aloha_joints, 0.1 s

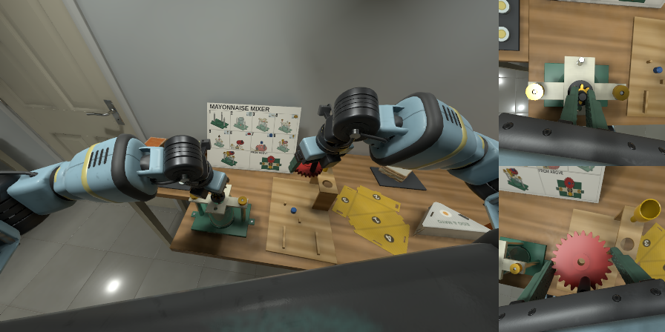R joints 87 55 -67 127 -108 95 61, 421 -228 249, 37 3 -93, 12 -99 1, 89. L joints 87 29 -83 116 -116 85 60, 423 45 174, 32 -17 -93, -45 -89 1, 13. Torso joints 514. Base. Head -8 44. Camera 98 -12 583, 71 -10 -70, -14 -99 0
[1.520, 0.498, -1.443, 2.032, -2.033, 1.479, 1.045, 0.12, 1.511, 0.952, -1.170, 2.220, -1.879, 1.664, 1.069, 0.81, 0.514, 0.000, 0.000, 0.000, -0.141, 0.768]

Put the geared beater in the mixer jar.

[1.513, 0.497, -1.450, 2.025, -2.040, 1.477, 1.045, 0.00, 1.511, 0.952, -1.170, 2.220, -1.879, 1.664, 1.069, 0.71, 0.514, 0.000, 0.000, 0.000, -0.140, 0.767]
